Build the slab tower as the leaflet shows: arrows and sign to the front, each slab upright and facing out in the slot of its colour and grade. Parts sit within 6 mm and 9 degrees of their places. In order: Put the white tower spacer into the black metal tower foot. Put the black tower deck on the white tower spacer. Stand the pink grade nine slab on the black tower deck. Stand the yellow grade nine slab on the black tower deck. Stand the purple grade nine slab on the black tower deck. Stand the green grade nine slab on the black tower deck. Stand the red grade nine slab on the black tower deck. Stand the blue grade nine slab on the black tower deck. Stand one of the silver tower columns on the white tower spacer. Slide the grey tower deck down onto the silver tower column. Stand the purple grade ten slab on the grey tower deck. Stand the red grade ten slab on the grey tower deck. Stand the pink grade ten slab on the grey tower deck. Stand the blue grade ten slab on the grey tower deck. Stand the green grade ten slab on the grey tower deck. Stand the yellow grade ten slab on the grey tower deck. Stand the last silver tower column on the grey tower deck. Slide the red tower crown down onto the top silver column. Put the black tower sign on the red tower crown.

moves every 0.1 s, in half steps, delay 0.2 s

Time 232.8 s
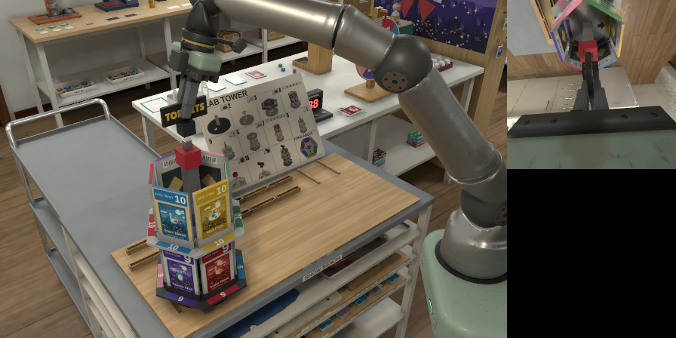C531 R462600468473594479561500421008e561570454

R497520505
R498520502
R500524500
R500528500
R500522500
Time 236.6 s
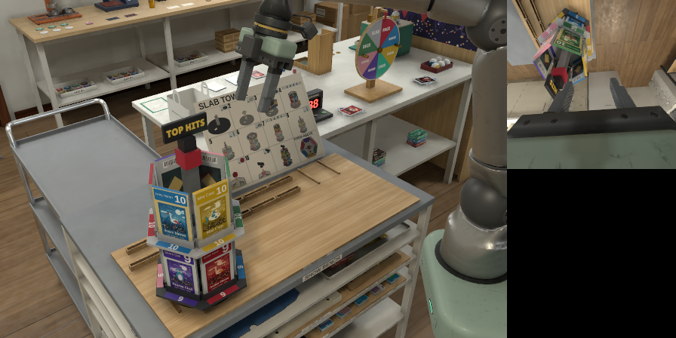C531 R495592461473594480561500421061e599553456

hold
hold
hold
hold
hold
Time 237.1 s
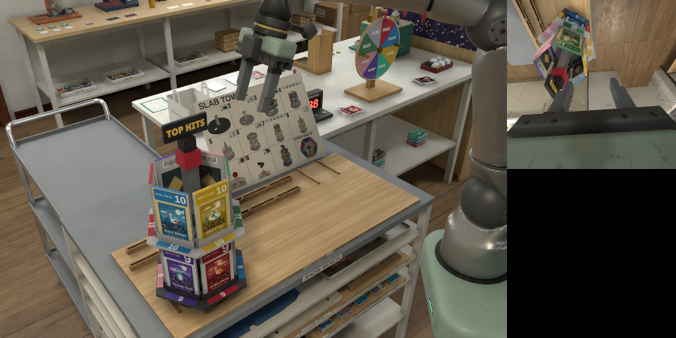C531 R495592461473594480561500421061e599553456

hold
hold
hold
hold
hold
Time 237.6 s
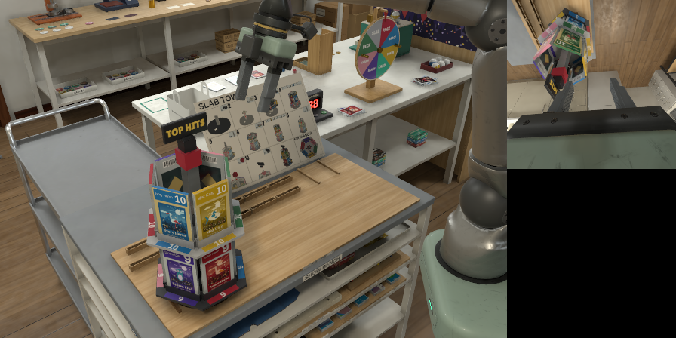C531 R495592461473594480561500421061e599553456

done
